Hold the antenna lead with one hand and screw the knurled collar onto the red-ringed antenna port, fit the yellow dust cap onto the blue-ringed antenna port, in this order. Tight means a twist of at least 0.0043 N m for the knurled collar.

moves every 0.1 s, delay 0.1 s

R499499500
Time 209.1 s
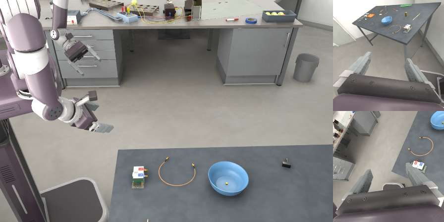C537 R444651440546564561557531424094e414545409 L410655541570549448429542444094e377559583

B501501499
L499499501 B503503495
B505506489
B508509484
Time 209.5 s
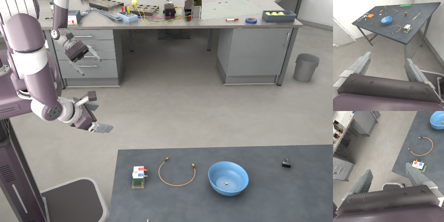C537 R444651440547564561557531424094e414545409 L411655541570549447428543445094e378559584

B511512479
B514515474
R501500502 B516517469
B519520464
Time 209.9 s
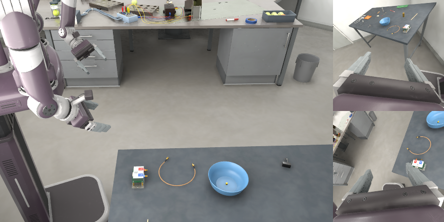C537 R442651442551564557551531420094e411545412 L417655545565549442424543450094e385559589

B522523459
L500500501 B524525455
B526527451
B529529446
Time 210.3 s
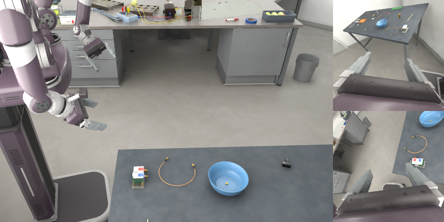C537 R440651444558564550540531414094e405546418 L428655550557549434419542461094e402559597

B531531442
B533533439
B535536435
B538538431
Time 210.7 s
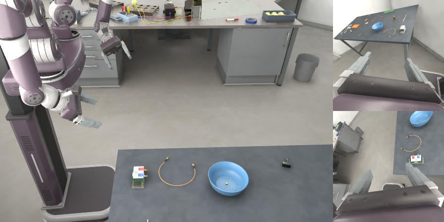C537 R437651447565564540526531409094e398546428 L443655553546549426413542474094e427559604

B539538429
B540539427
B542541423
B543542421
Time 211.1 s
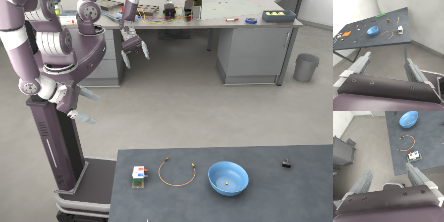C537 R435651453573564523502531405094e393546443 L466655555526549417410542496094e459559608

B544543420
B545544418
B546544417
B546544417
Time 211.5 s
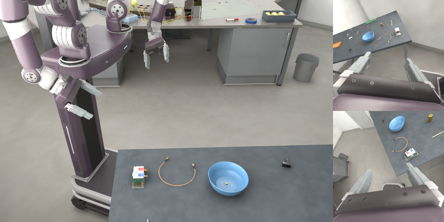C537 R433651459577564503478531407094e390546460 L489655550504549413412542519094e495559603

B546545417
B547545415
B546544416
B546544417
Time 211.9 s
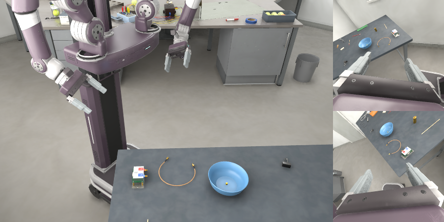C537 R434651466575564484455531416094e392546477 L511655539482549414419542541094e531559589

B546545417
B545544418
B543542421
B544542421
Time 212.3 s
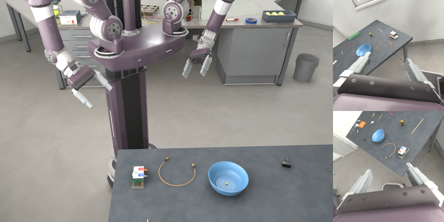C537 R436651472568564465435531430094e398546494 L529655523461548422432542560094e561559566

B542541424
B540540426
B539538428
B537537432
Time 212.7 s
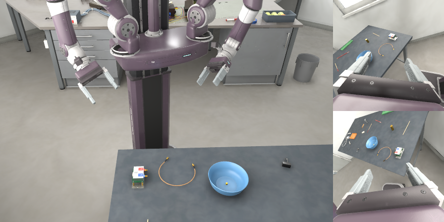C537 R439651477558564450421531447094e408546507 L542655505443549433449542575094e583559539

B535535436
B533533439
B531531443
B528529447
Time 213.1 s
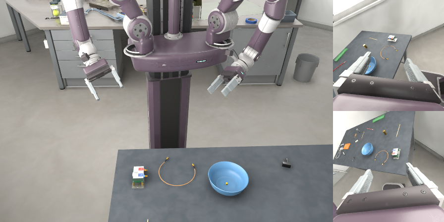C537 R443651480547564440412531464094e418546516 L549655487431549446464542583094e596559512

B526527451
B524525455
B522522460
B519520464
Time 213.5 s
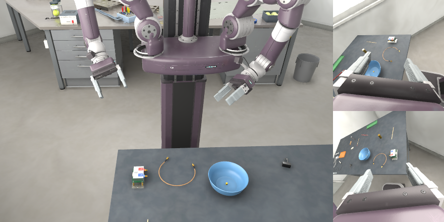C537 R446651482538564433408531477094e427546522 L552655474424549457477542588094e603559490

B516517469
B513514475
B511512479
B508509484
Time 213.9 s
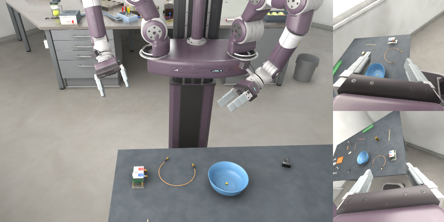C537 R448651483532564430406531486094e433546525 L552655465421549464485542589094e605559476

B506506489
hold
hold
hold
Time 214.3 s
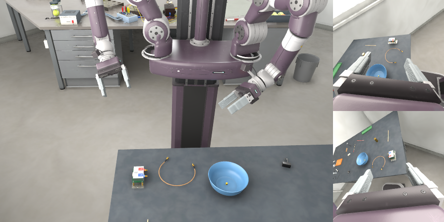C537 R448651483530564429406531489094e436545526 L553655462420549466487542590094e605559471

hold
hold
hold
R504502499501496500460 L496507495500501501460
